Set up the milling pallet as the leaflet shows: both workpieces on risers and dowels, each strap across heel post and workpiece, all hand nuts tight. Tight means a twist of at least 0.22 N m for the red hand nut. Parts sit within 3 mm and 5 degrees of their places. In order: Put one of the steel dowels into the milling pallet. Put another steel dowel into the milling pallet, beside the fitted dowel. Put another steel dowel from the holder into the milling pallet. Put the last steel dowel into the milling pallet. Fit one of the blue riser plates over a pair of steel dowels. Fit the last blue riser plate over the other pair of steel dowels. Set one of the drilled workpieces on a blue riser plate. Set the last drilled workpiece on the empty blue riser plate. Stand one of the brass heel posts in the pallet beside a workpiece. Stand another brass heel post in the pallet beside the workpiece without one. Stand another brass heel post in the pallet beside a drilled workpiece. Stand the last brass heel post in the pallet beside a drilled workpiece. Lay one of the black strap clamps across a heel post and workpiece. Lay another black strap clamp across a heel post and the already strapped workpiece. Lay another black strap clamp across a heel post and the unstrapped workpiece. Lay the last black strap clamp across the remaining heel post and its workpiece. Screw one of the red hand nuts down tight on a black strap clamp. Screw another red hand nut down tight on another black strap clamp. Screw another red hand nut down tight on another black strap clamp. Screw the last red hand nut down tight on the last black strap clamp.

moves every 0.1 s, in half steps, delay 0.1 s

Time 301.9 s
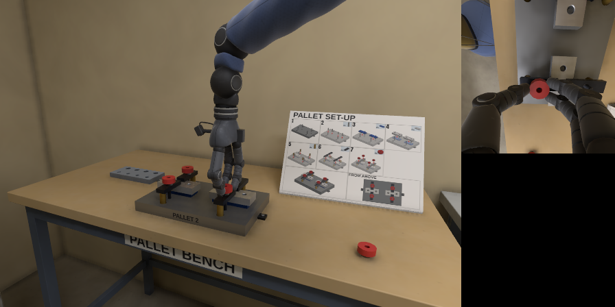C515 R501570428500600500551500586029t500474676i515526678m485524678e568443356

R497498498500508500500t500498500i500502500m500502500
Rt500496500i500503500m500503500
R497498498
Ri500502500m500502500
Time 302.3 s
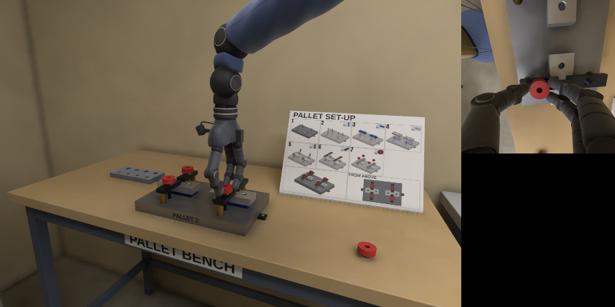C515 R500570428500600500554500584035t500470676i515529678m485528678e567442356

R497496498500486500500
R498496499500450500500t500499500m500502500
R499496497500418500500
R499498497500404500500t500499500i500501500e501498496
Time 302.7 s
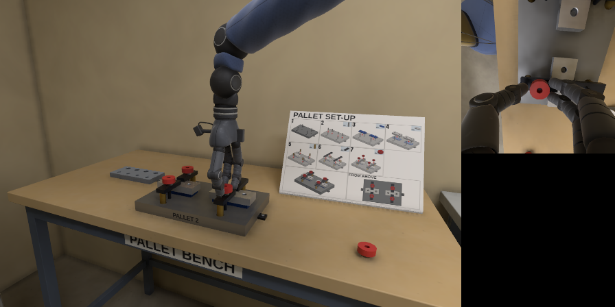C515 R500570427500600499524501597038t500469676i515530678m485530679e568442356

R498498499500404500500t500499500
R500496500500404500500
R499496497500406500500e502498494
R498496499500406500500
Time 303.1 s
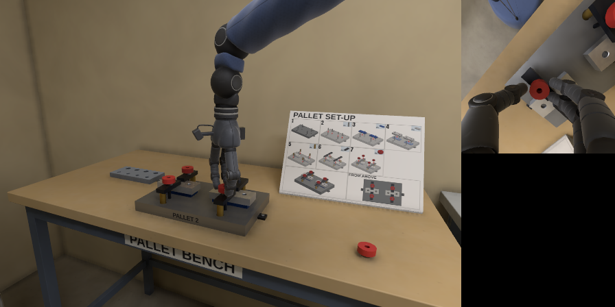C515 R501570427500600499456501590039t500468677i515530678m485530679e568442356

R498498499501404498500
R500498500501402498500e502498497
R498496499500400500500
R497496501500400500500e501496498
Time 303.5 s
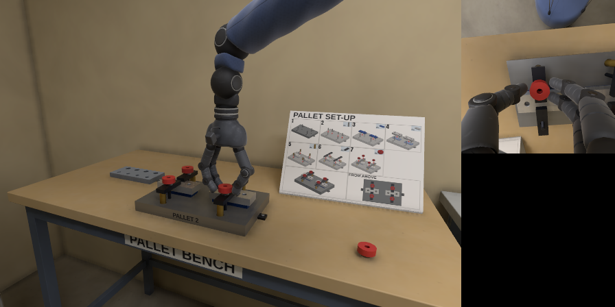C515 R501570428500600500408500538040t500468677i515531678m485530679e567441356

R497498501500400500500
R497496501500400500500
R497496501500402500500e499498497
R498498499500402500500
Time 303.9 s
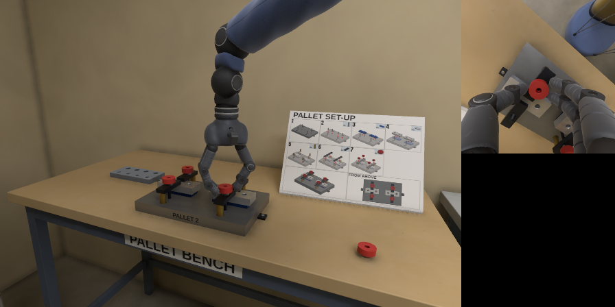C515 R501570428500600500406500467040t500468677i515531678m485530679e567441357

R497498501501400498500e500496500
R496496499501400498500
R496496499500402500500
R497498498500402500500e499494497
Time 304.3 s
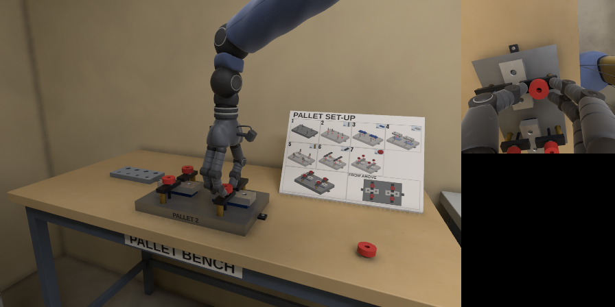C515 R501570428500600500452500412040t500468677i515531678m485530679e567440357

R496496499500400500500
R496496499500400500500
R497498498500402500500
R497496498502402501500e502498489
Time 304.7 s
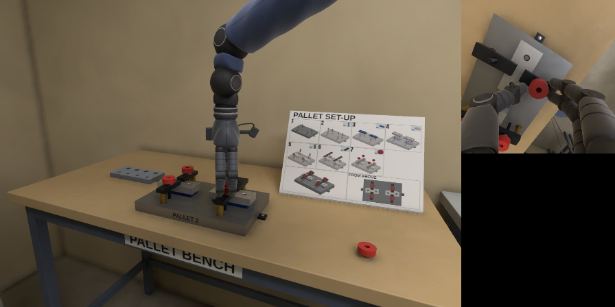C515 R501570428500600500522500403040t500468677i515531678m485530679e567439358

R495496497502400501500
R495496497501400498500
R497498498501400498500e501498496
R497496498500400500500
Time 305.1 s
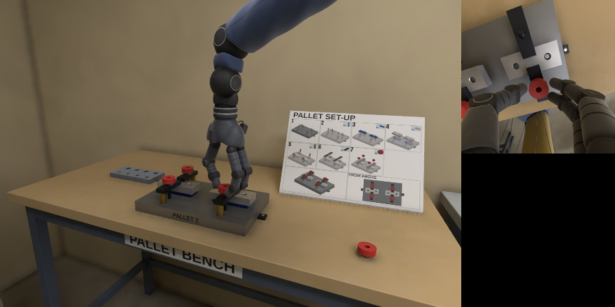C515 R500570428500600500582500443040t500468677i515531678m485530679e567438358

R497496498500402500500
R498498496500402500500t500505500i500494500m500494500e502498494
R498498496500402500500
R498496496500404500500t500505500m500494500e501494496
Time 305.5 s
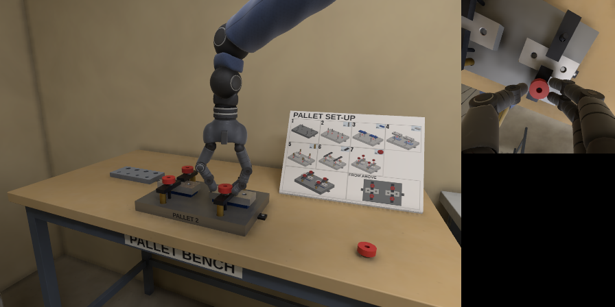C515 R500570428500600500599500512032t500472677i515527678m485526679e567438358

R498498496500432500500t500505500i500499500m500498500
Rt500504498i500495498m500496498
Rt500510497i500490497m500491497
Rt500512495i500488496m500490496
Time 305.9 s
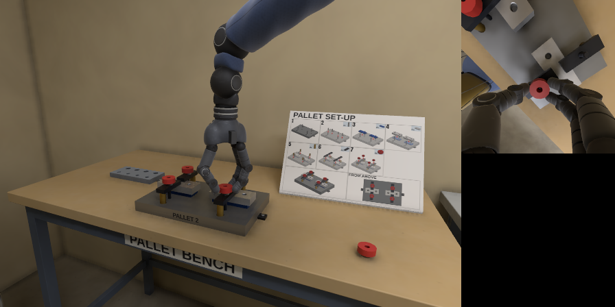C515 R500570428499600500591501540029t500474676i515526678m485524678e567437358

R497496498500502500500t500510496i500490497m500491497
R496496499500532500500t500511496i500490497
R496496499500570500500
R497496501500594500500t500512496i500489497m500490497e502502494
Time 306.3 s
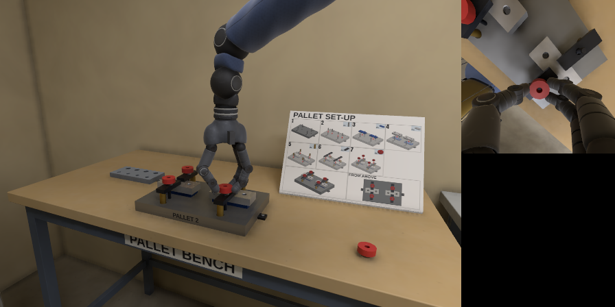C515 R500570428499600500598501517028t500474676i515525678m485524678e567438358

R497496501500600500500t500514495i500487496m500488496
R497496501500600500500t500515495
R498496499500598500500
R500496500500598500500e501502496
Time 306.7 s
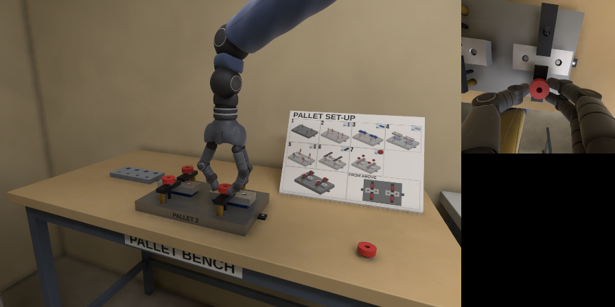C515 R500571428499600500580500440028t500474676i515525678m485523678e567439358

R500496500500598500500
R498496499500600500500
R501496498500600500500
R501496498500598500500e499502497
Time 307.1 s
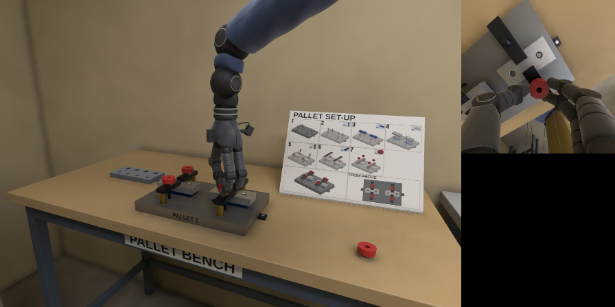C515 R500571429499600500520500402028t500474676i515524678m485523678e567440357

R499496497500598500500
R499494497500598500500
R501496496498598499500
R501496496498600499500
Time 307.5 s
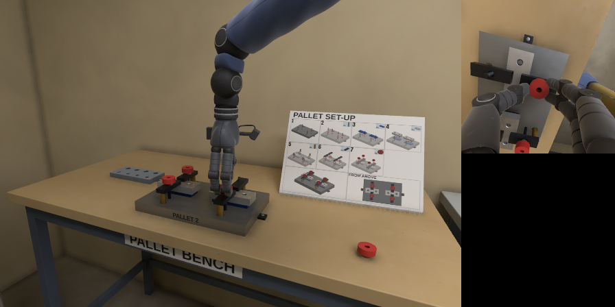C515 R501571429500600500458500409028t500474676i515524678m485523678e567440357

R501496496500600500500e499498497
R499496494500598500500
R499494494500598500500
R499496494500598500500
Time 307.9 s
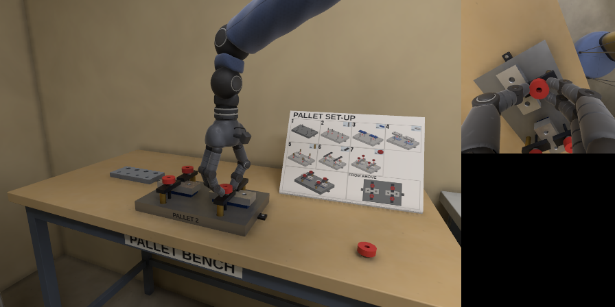C515 R501571429500600500405500469028t500474676i515524678m485523678e567441357

R499496494500598500500e501502496
R497496493499600502500
R497496493499600502500
R497496493500598500500e501502496
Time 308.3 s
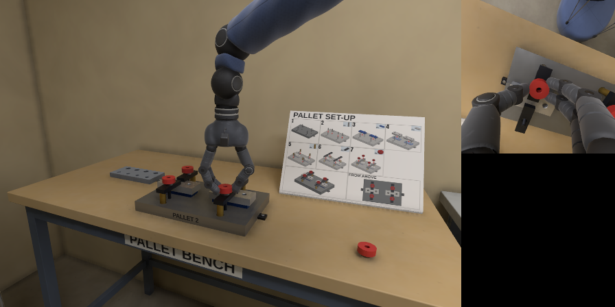C515 R501571428500600500405500531027t500474676i515524678m485523678e568441356

R497496493500598500500
R494494494499598502500
R494496494499598502500
R494496494500598500500e499502497
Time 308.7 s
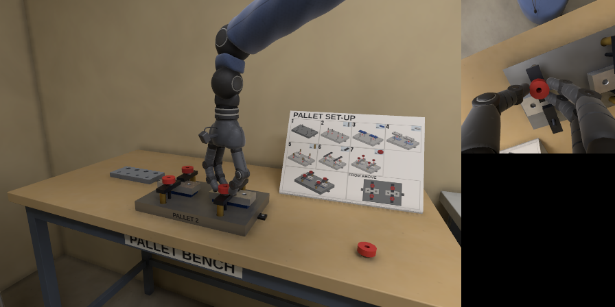C515 R501571428500600500457500590027t500474676i515525678m485524678e568442356

R493496496500600500500e502498497
R493496496500600500500e502498497
R495496497500598500500
R494496498499598502500t500514495i500488496m500489497
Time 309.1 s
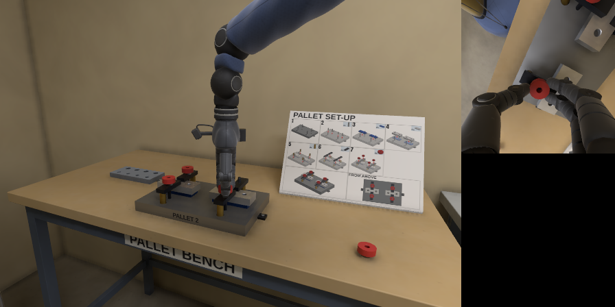C515 R501571428500600500519500598027t500474676i515525678m485524678e568442356

R494496498499576502500t500507498i500494499m500495499
R494496498500542500500t500499500i500500501m500501500
R497496498500516500500t500498500i500501500m500501500
R497496498t500497500i500503500m500502500
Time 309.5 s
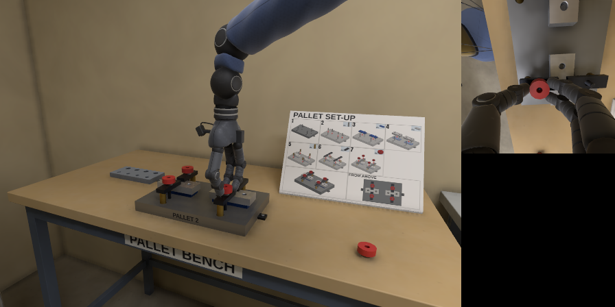C515 R501571428500600500554501584031t500473676i515526679m485526678e568443356

Rt500496500i500504499m500503500
Rt500497500
Rt500499500m500502500
R497498498501474498500m500502500
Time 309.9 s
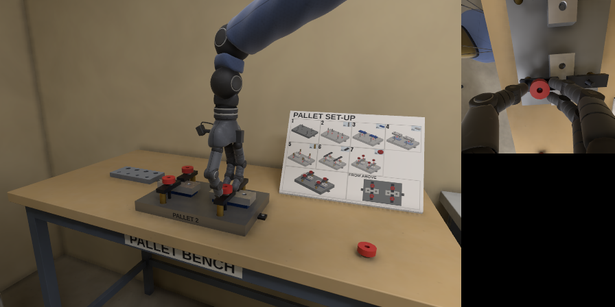C515 R500571428500600499554501584037t500469676i515530678m485528678e568443356

R498498499501434498500t500499500e502496497
R498496499500410500500
R498496499500404500500
R499496497500404500500e501498496
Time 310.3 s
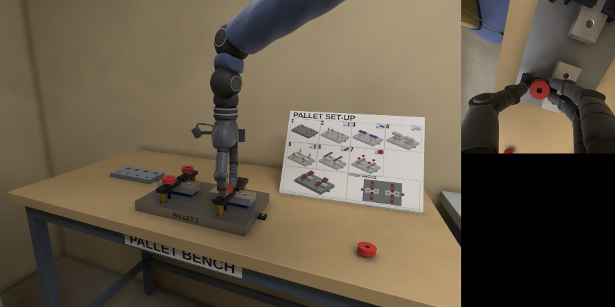C515 R501571427500600500491500600039t500468676i515530678m485530678e568442356

R501496498500404500500
R500496500500404500500
R498498499500404500500e501496498
R498498499500404500500
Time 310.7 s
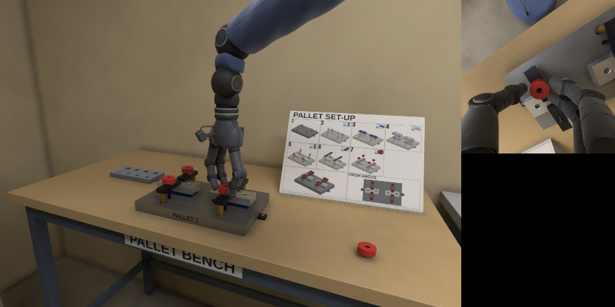C515 R501571428500600499435500576039t500468676i515530678m485530678e568442356

R497496501501402498500
R498496499501400498500e502498497
R497496501500400500500
R497496501500402500500
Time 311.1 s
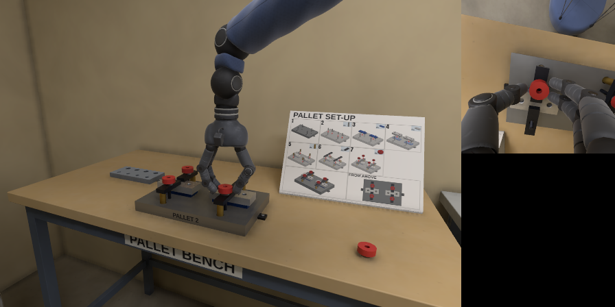C515 R501570428500600500401500514039t500468676i515530678m485530678e567441357

R498498499500402500500e499498497
R498498499500400500500
R497498501501400498500
R496496499501400498500e500498500
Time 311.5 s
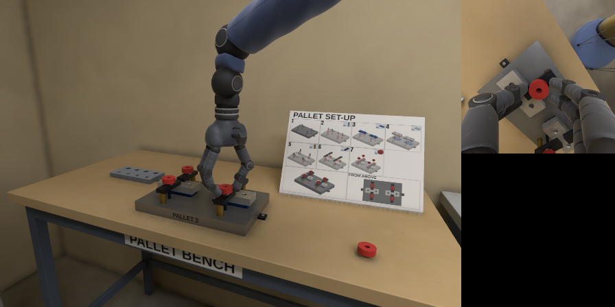C515 R501571428500600500417500444039t500468676i515530678m485530678e567441357

R496496499500402500500
R496496499500402500500
R497498498500400500500e501498496
R497498498500400500500
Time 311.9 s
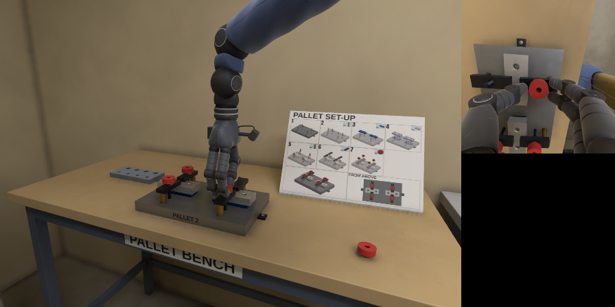C515 R501571428500600500476500403039t500468676i515530678m485530678e567440358

R496496499500402500500
R494496498500402500500e501494496
R497496498502400501500
R497498498503400499500
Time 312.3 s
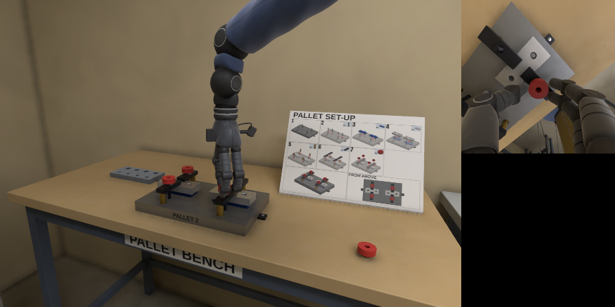C515 R500570429500600500547500411039t500468676i515530678m485530678e567439358

R496498495501400498500e502500494
R495496497500402500500
R497496498500402500500e499496502
R498498496500400500500m500499500
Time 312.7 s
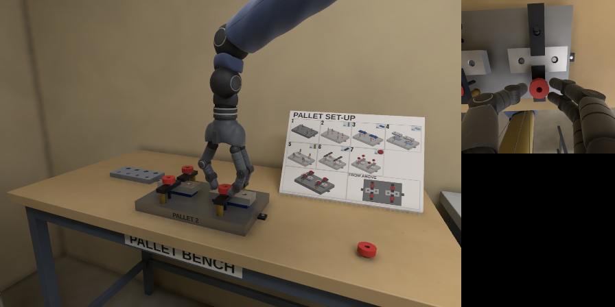C515 R500571428500600500596500474039t500468676i515530678m485530678e567438358

R497496498500400500500t500504500i500496500m500495500
R498496496500402500500e502496494
R498498496500414500500t500504500i500496500m500494500
R499498497501448498500t500504500i500496500
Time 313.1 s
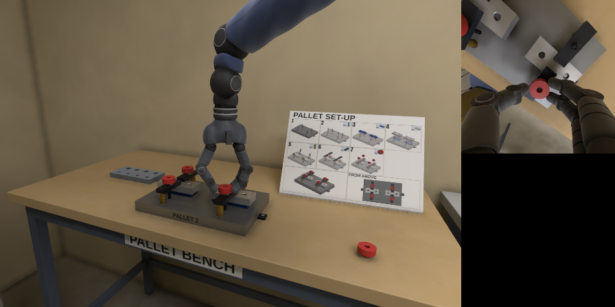C515 R500571428500600500593501538031t500472676i515527678m485525678e567437358

Rt500504500i500501500m500499500
Rt500504499i500497499m500497499
Rt500510496i500492497m500492497
R496496499500512500500t500515494i500487496m500487495
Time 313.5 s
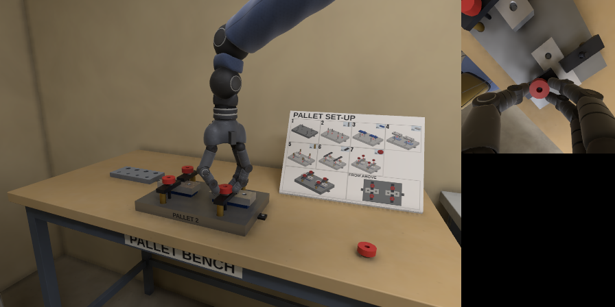C515 R500571428500600500592500540028t500474676i515526677m485524678e567438358

R496496499500548500500
R497496501500582500500t500511497i500491498m500490497
R497496501500598500500t500512496i500490498m500489497e500502493
R497496501500600500500t500514495i500489497m500488496
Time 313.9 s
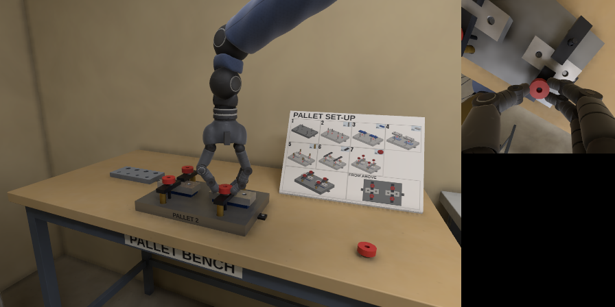C515 R500571428500600500600500492028t500474676i515525678m485523678e567438358

R497496501500600500500t500516494
R500496500500598500500
R500496500500598500500
R500496500500600500500
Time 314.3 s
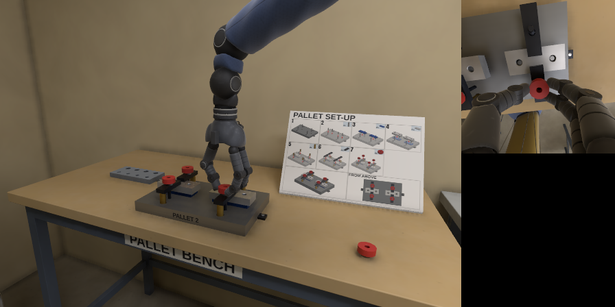C515 R500571428500600500562500422027t500474676i515525678m485523678e567440358

R500496500500600500500
R501496498500598500500
R501496498501598498500
R499496497501598498500
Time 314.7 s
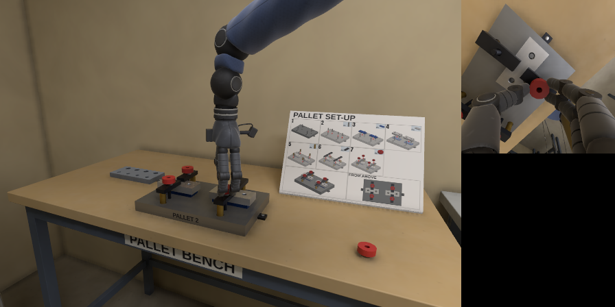C515 R500571429500600500504500400027t500474676i515525678m485523678e567442357

R501496496500600500500e501484503
R501496496500600500500
R501496496500598500500
R501496496500598500500
